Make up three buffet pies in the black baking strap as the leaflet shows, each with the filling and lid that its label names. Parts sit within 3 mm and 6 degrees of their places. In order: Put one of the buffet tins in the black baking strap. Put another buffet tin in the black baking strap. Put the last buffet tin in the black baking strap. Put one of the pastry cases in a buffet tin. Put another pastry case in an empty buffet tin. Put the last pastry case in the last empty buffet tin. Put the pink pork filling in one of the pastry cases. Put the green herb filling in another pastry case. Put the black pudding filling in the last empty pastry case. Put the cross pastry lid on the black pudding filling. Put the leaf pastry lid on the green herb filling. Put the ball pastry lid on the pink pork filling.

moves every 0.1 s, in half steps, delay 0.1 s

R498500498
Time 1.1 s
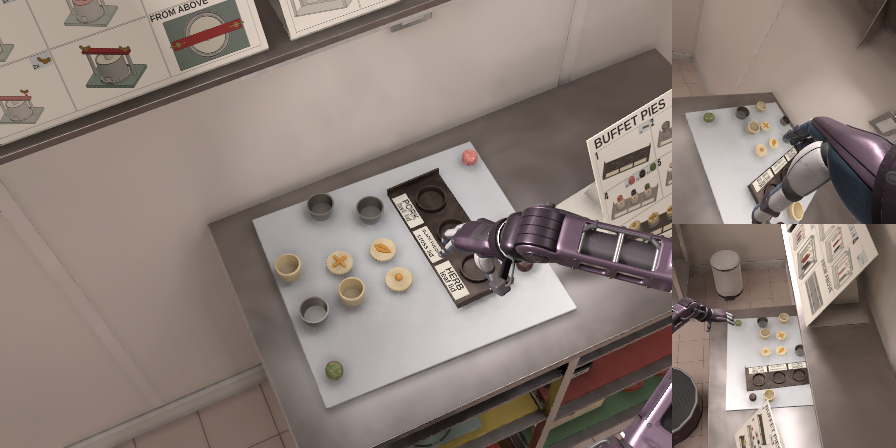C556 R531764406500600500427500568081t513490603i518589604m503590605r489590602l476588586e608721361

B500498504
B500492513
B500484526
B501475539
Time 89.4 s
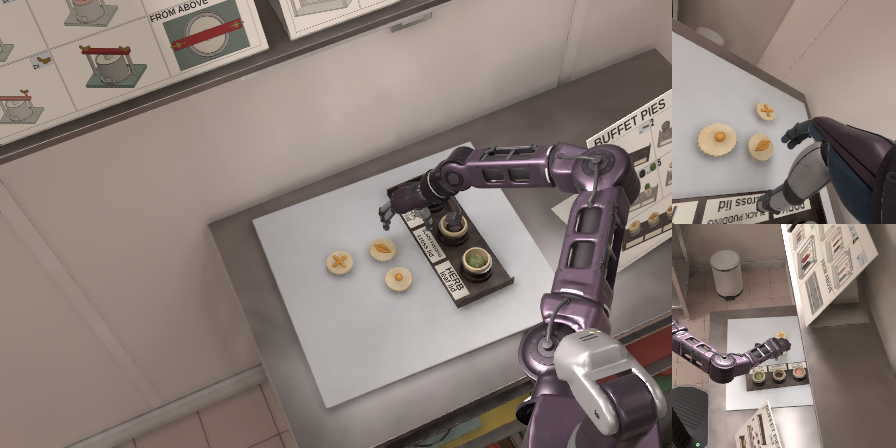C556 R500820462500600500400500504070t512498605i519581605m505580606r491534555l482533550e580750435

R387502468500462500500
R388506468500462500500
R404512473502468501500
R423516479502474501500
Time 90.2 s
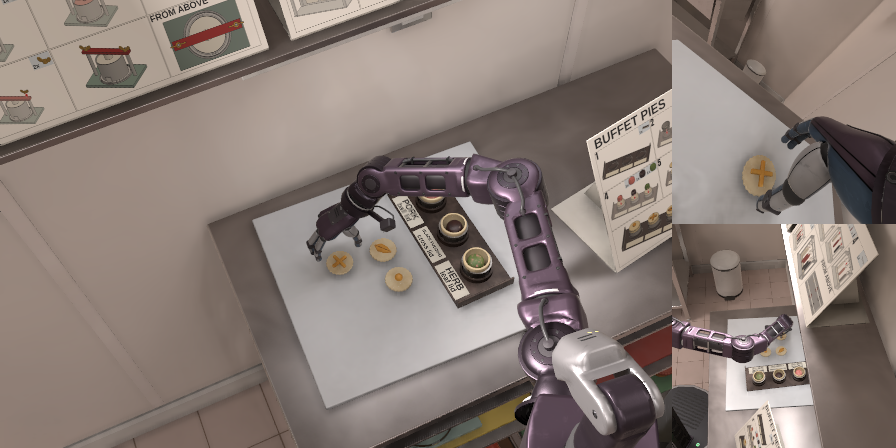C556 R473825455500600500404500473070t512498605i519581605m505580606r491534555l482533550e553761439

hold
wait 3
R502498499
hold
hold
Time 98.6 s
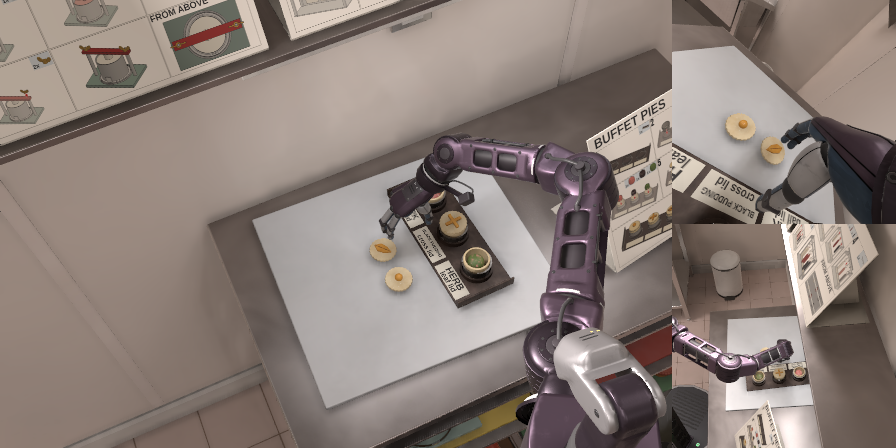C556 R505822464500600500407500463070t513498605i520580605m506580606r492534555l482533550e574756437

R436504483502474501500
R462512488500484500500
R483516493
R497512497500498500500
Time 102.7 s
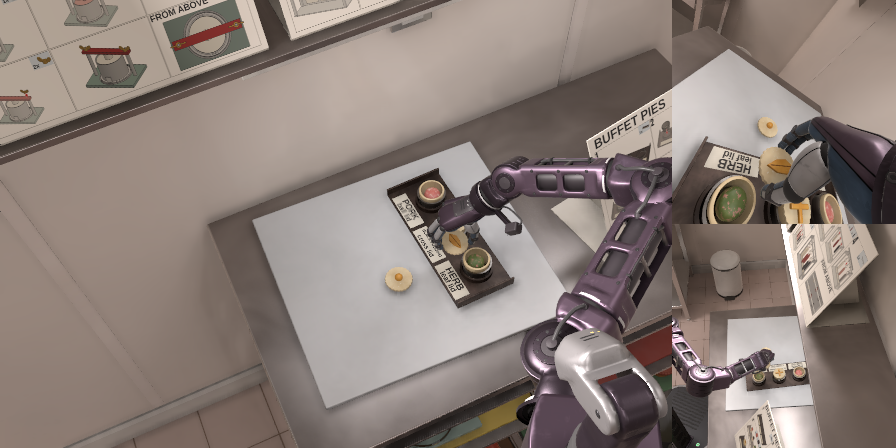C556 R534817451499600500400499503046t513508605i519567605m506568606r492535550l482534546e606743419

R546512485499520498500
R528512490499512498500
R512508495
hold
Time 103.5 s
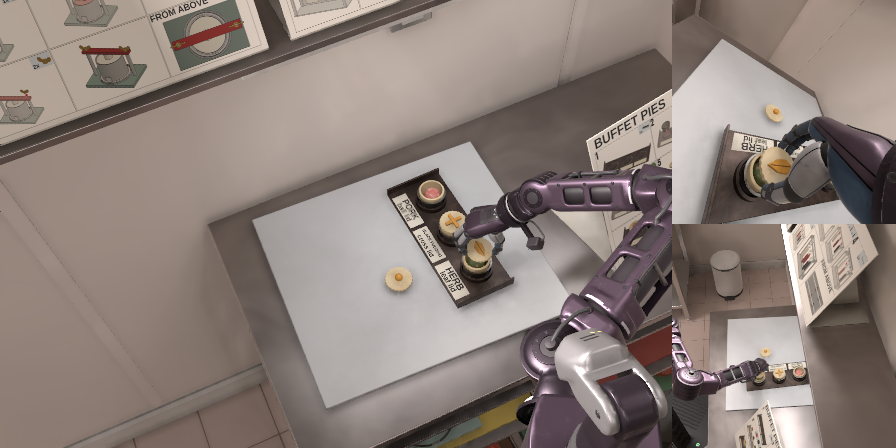C556 R542820449500600500401500513045t513509605i520566605m505567605r492535549l482534545e611740415

hold
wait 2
R496500499
hold
Rt499505500i500497500
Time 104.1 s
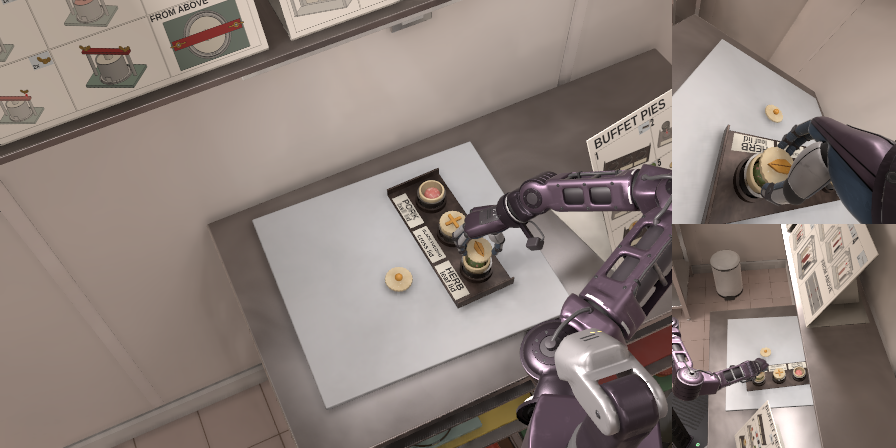C556 R542820449500600500401500513044t513510604i520566605m505567605r492535549l482534545e610740415

hold
hold
R496512499500498500500t500507500i500496500m501496500
R494522498500496500500
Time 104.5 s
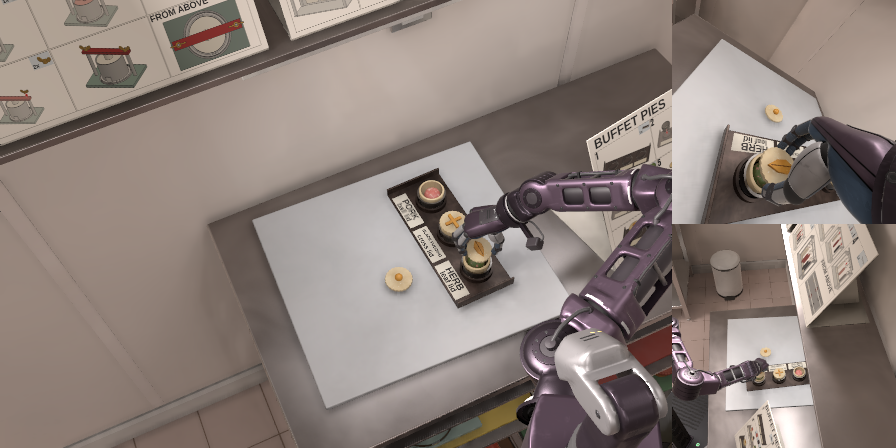C556 R542821449500600500401500513044t512510605i520565605m505567605r492535549l482534545e610741415

R494528498
R497526497
R497520497
R499514498
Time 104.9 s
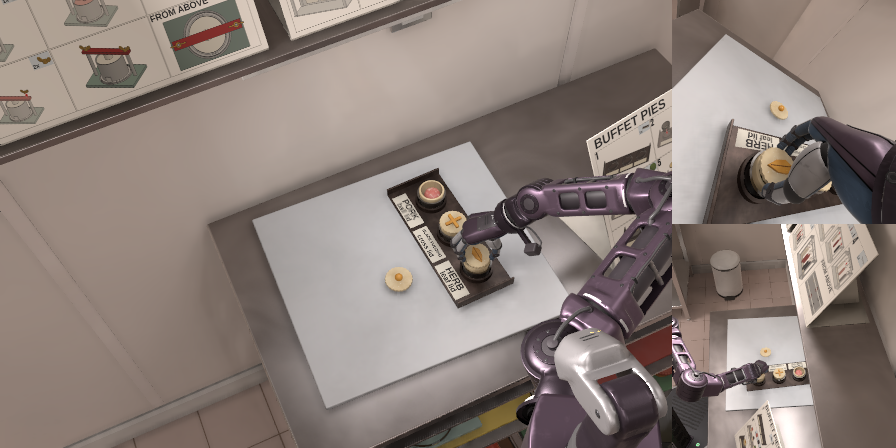C556 R541826449500600500401500511043t512510605i520565605m506566606r492535549l482534545e609744417

R501506496
R502504494
R502504494
R501502496
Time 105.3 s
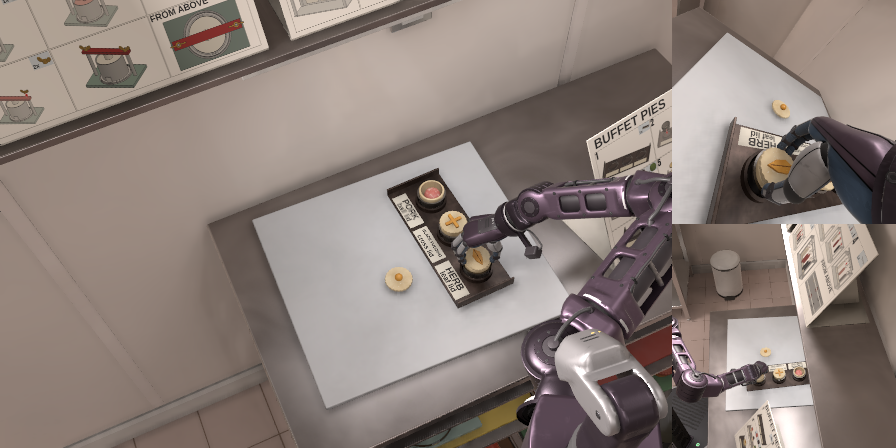C556 R542827448500600500401500512043t512510605i520565605m506566605r492535549l482534545e610745417

R499500498
R496500499
R496498501
hold
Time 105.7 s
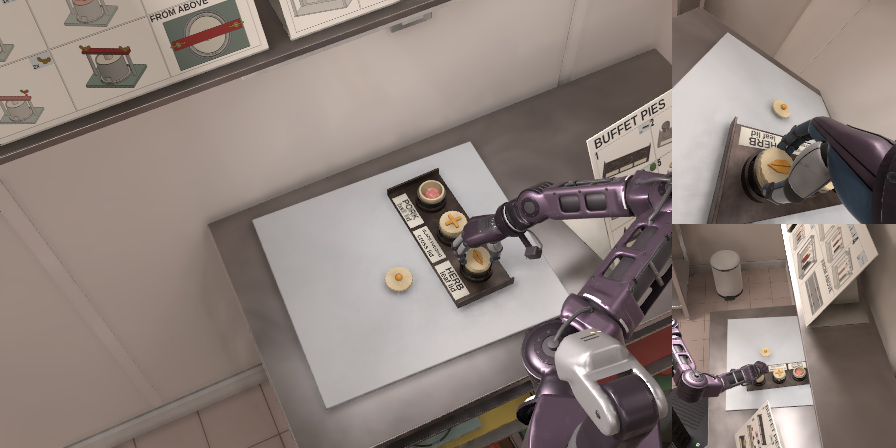C556 R541827448500600500401500511043t512510605i520565605m506566605r492535549l482534545e610745417

hold
hold
R499502498t501503500i500498500m500499500
Rt500499500i500499500m500499500
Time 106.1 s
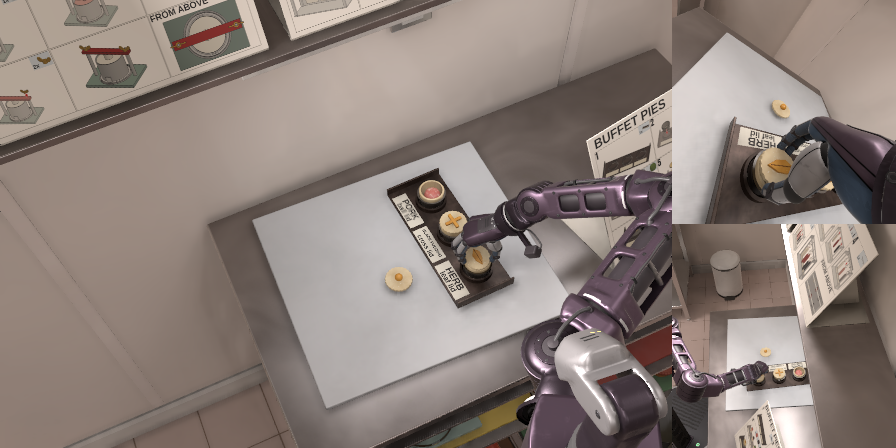C556 R541827448500600500401500512043t512510605i520565605m506566606r492535549l482534545e610745417

Rt500498500i500502500m500502500
Rt500496500i500505500m500505500
Rt500490500i500514500m500512500r500500501l500500501
R496498499t500486500i500515500m500514500r500498503l500499503
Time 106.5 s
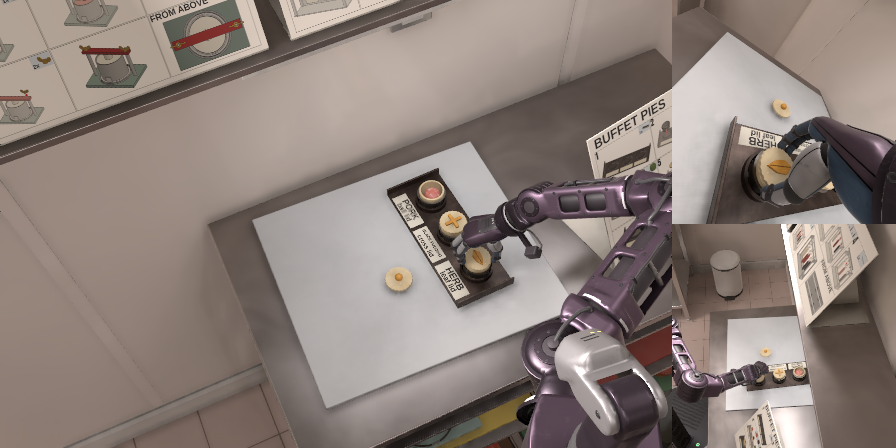C556 R541827448500600500401500512054t512505605i520571606m506572606r492535549l482534545e610745417

R496484499t500492500i500510500m500509500
R492468498500498500500t500499499r500499503l500499503
R462456493500494500500l501499502
R428456489500488500500i500499500r500500502l500500501
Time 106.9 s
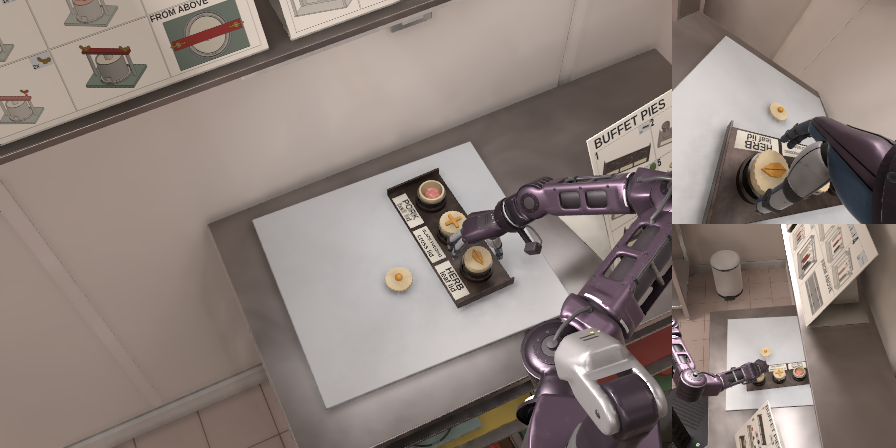C556 R539821448500600500400500510070t513498604i520581606m506581606r492534553l482533549e609742417

R397470488500482500500r500500502l500500501
R385488488500480500500l500500501
R381500487500478500500
R390506485502480501500
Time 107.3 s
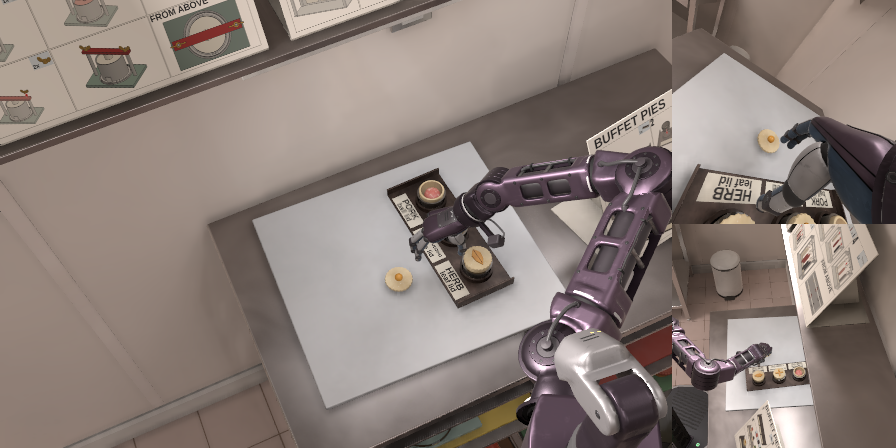C556 R517818446500600499400500496069t512498604i520580606m506581606r492534555l482533550e594742428

R410518487502484501500
R436528489502490501500
R466530494500494500500
R489526497
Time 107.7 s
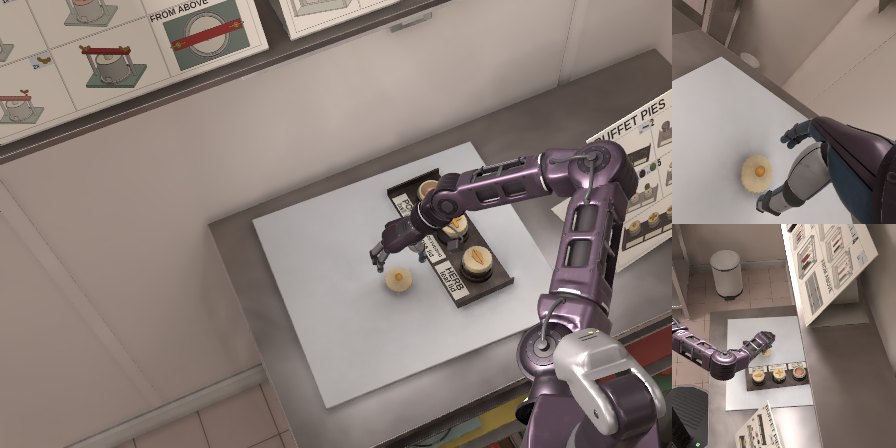C556 R503823444501600500401501487069t512498604i520580606m506581606r492534555l482533550e582747434

R499514498
hold
hold
hold
hold
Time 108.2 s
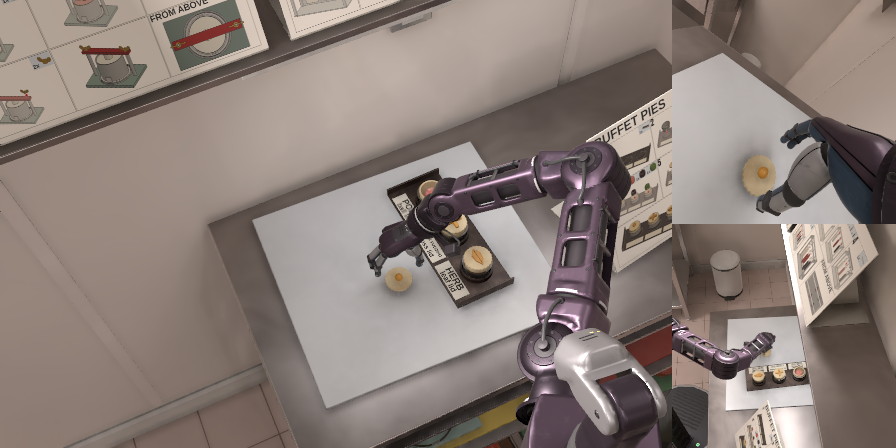C556 R503825444500600500401500487069t512498604i520580606m506581606r492534555l482533550e581748435

R499518496
R499538496
R497546497
R499542498
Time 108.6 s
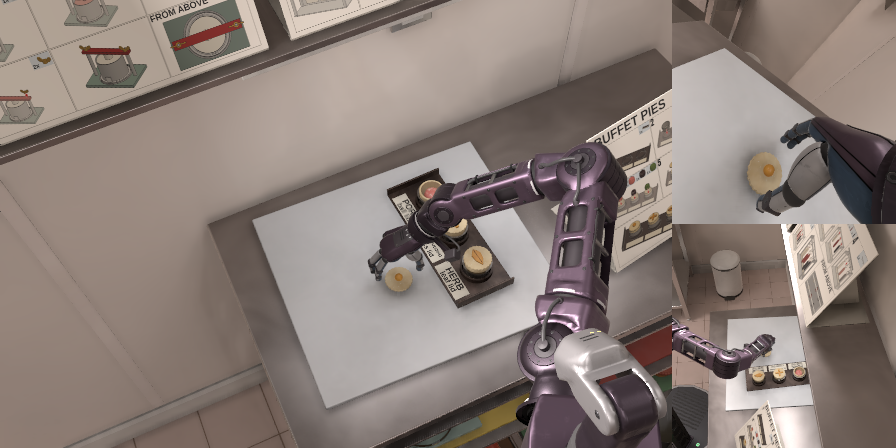C556 R503831444500600500401500487069t512498604i520580606m506581606r492534555l482533550e578750435

R499532498
R499522498
R499510498
hold
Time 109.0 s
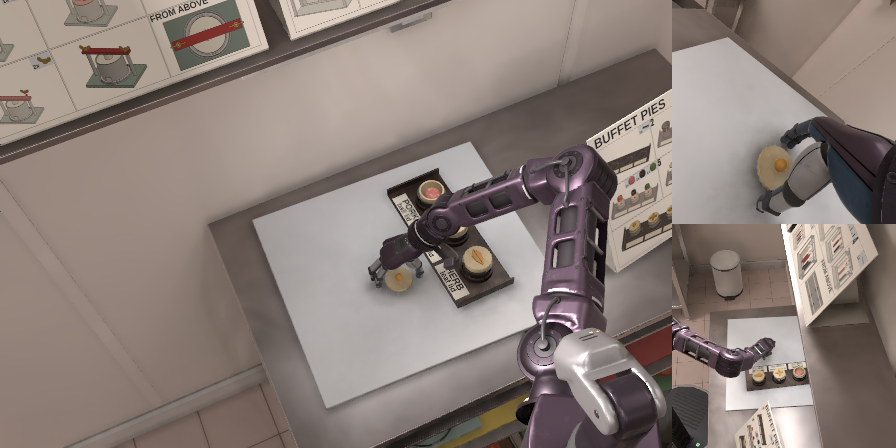C556 R503836444500600500401500487069t512498604i520580606m506581606r492534555l482533550e576752436

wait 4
R499498496
hold
hold
hold
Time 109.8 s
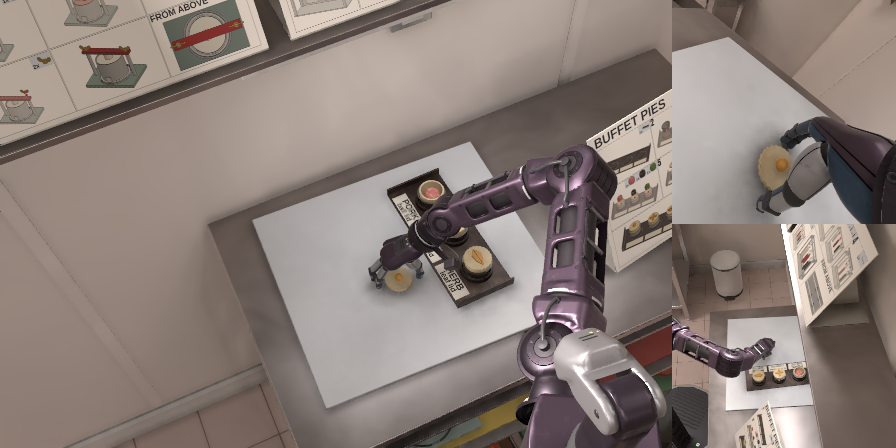C556 R503836444500600500401500487069t512498604i520580606m506581606r492534555l482533550e576751436

R499500498t500514501i500490500m499489500
R499502498
Rt500512500i500490499m500489499
Rt500504500i500490500m500491500
Rt500501500i499501500m500498500
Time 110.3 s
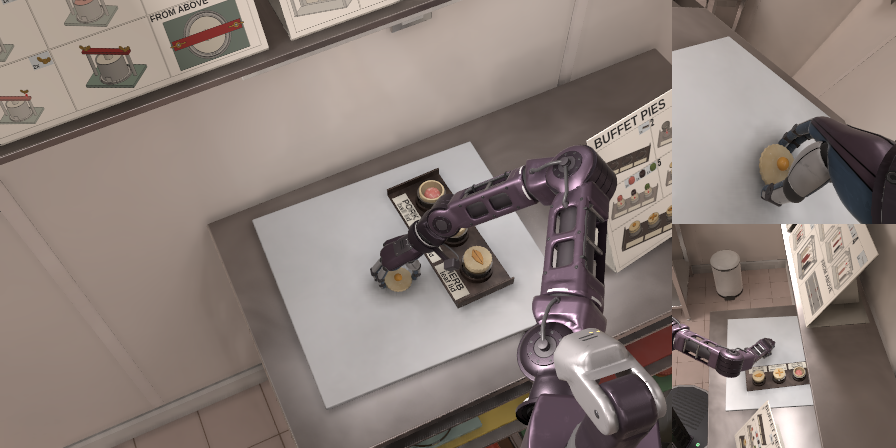C556 R503836444500600500401500487050t512508605i520571605m505571606r492534555l482533550e576752436

R499496498t501504500i499502500r500500498l500500498
R501480498m500501499l501500498
R503460503502502501500t500507500i500498500m500497499r500500497
R509434519500508500500t500505499l501500498
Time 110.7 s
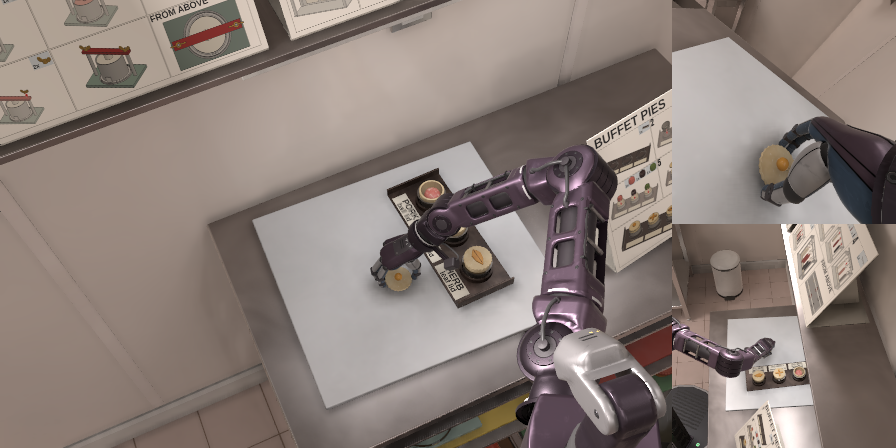C556 R503834444500600500401500487050t513509605i520572605m505571606r492534553l482533548e578750436

R517418541500514500500r500500498
R527426569500522500500t500505499m500495499l500500498
R534448588500528500500i500497500r500501498l500501499
R538470601500534500500t500506500l500501499
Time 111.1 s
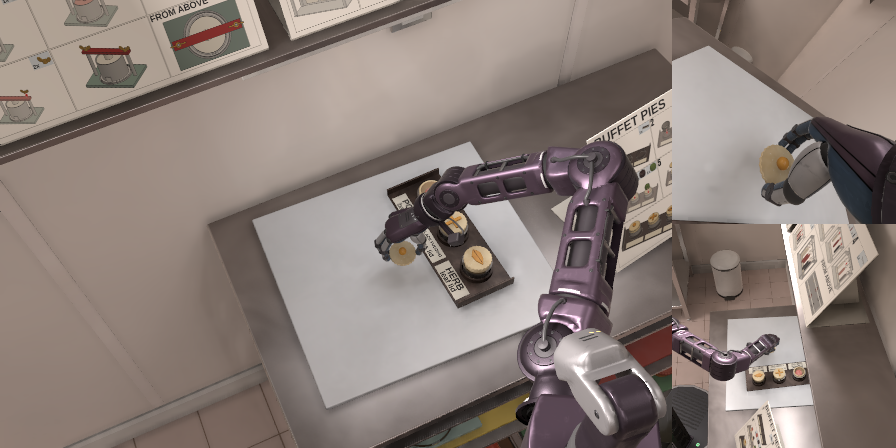C556 R507819455500600500400500499048t513510604i520570606m505570605r492534551l482533546e585746433

R541486606500536500500
R543496607500534500500
R541502605502534501500
R535506590502530499500
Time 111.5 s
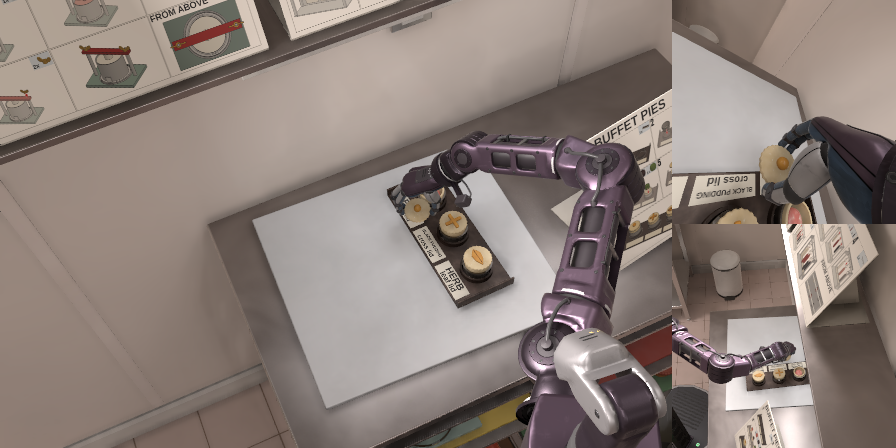C556 R517817480500600499404500526047t513510604i520570606m505569605r492534550l482534545e585748433

R528510573502524499500
R519512548502516499500
R511512526502510499500
R505508512
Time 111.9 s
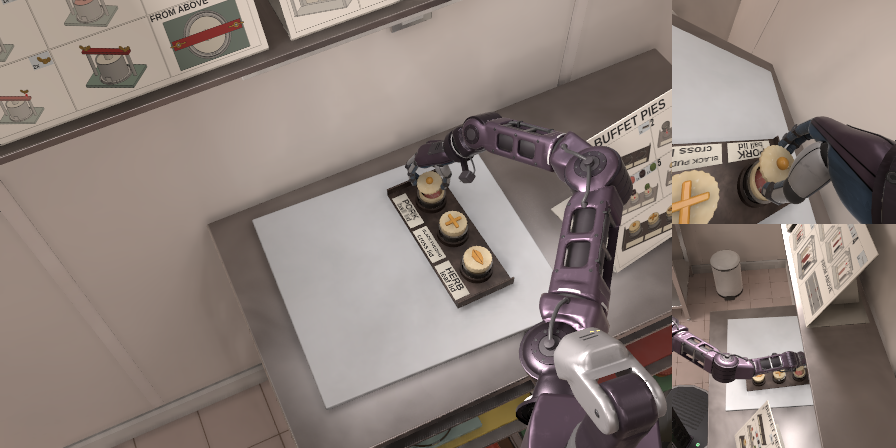C556 R522819491500600500408500539046t513511605i520569606m505569605r492534550l482534545e582751435

hold
R497500497500500500500t499505500i500497500m500496500r499501499
hold
hold
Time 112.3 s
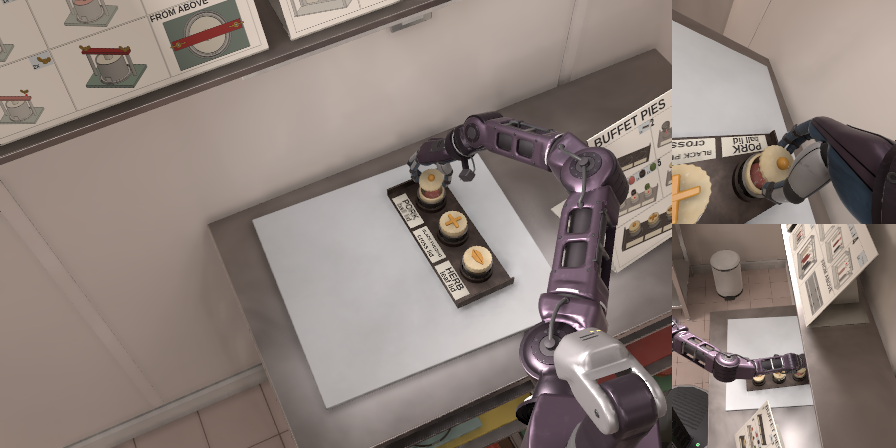C556 R522820492500600500408500539046t513511605i520569606m505569605r492535550l482534545e581752435

hold
R500510494
R502522492
R500526494
